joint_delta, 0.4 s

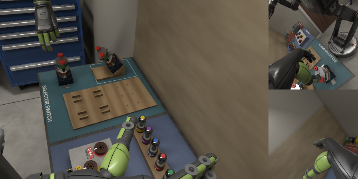R joints 42 69 1 141 -137 79 -49, 448 -292 436, 82 56 -14, 57 -82 6, 96, tips 15 -12 123, 21 106 124, 4 106 125, -13 107 122, -28 104 102. L joints 122 90 -106 107 125 -94 -76, 325 383 199, 10 7 -99, 12 99 8, 51, tips 15 -14 124, 24 -80 126, 6 -79 125, -10 -40 66, -21 -39 60. Torso joints 424. Base. Camera 328 -418 684, 32 65 -69, 92 -37 9

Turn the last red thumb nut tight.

R514500491496503503499500 L599651539604426397487500t500500500i500500500m500500500r500500500l501499499 T497 B500500500
